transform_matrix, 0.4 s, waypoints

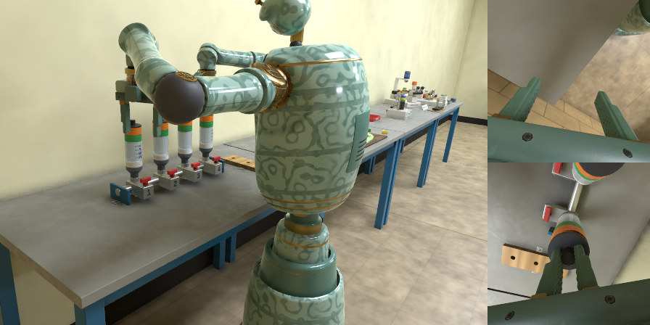R 504 -175 278, 0 0 -100, 94 34 0, 17. L 323 404 317, 0 0 -100, -98 -21 0, 74. Base. Camera -330 1117 542, 43 -85 -30, -88 -47 5
right matrix: -0.339 0.941 -0.004 0.504 0.941 0.339 0.000 -0.175 0.002 -0.004 -1.000 0.278; gripper: 0.017
left matrix: 0.213 -0.977 -0.004 0.323 -0.977 -0.213 0.001 0.404 -0.002 0.003 -1.000 0.317; gripper: 0.074
base: 0.000 0.000 0.000

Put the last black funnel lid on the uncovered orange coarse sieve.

right matrix: -0.339 0.941 -0.004 0.503 0.941 0.339 0.001 -0.174 0.002 -0.004 -1.000 0.268; gripper: 0.011
